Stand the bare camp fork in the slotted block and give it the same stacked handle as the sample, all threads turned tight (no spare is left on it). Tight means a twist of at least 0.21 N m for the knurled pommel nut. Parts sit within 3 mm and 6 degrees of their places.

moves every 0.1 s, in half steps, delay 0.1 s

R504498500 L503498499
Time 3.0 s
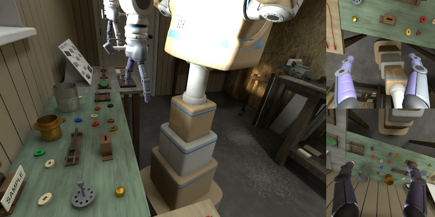C529 R450527442500600500554500416126t500426646i500574647e449441495 L486548369500600500446500584126t500575646i500426647e530455345

B500500503
B498500512
R502496501 B496499523
R504496500 L506496501 B495499534
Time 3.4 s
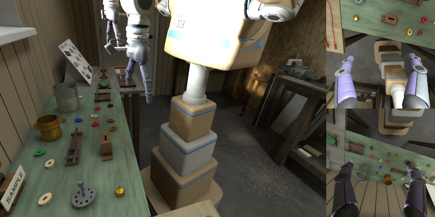C529 R451527440500600500556500417126t500426646i500574647e448441493 L488548367500600500444500583126t500575646i500426647e532455345

B493498546
B492498556
B490498564
B489498570
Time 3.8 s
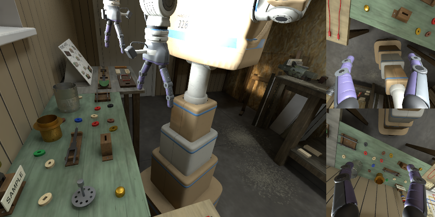C529 R454527430500600500566500424126t500426646i500574647e445441481 L500548362500600500434500575126t500575646i500426647e547455345

B488497577
B489497579
B488497582
B488497581
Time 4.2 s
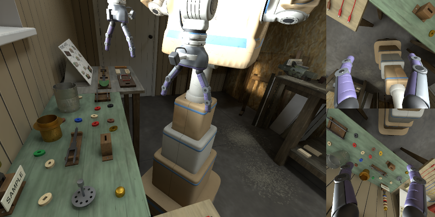C529 R465527410500600500582500443126t500426646i500574647e443441461 L526548356500600500418500557126t500575646i500426647e572455350

B488497576
B489497572
B490497568
B491498559
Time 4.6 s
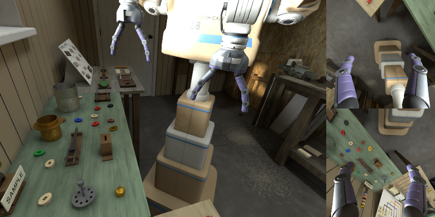C529 R478527396500600500593500462126t500426646i500574647e446441439 L550548356500600500407500538126t500575646i500426647e597455360

B492498551
B494499540
L501498503 B496499529
B497499517
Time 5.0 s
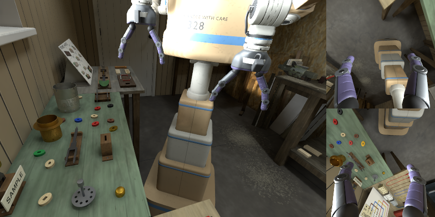C529 R488527388500600500597500476126t500426646i500574647e450441426 L564548359500600500403500524126t500575646i500426647e612455371

hold
hold
hold
hold
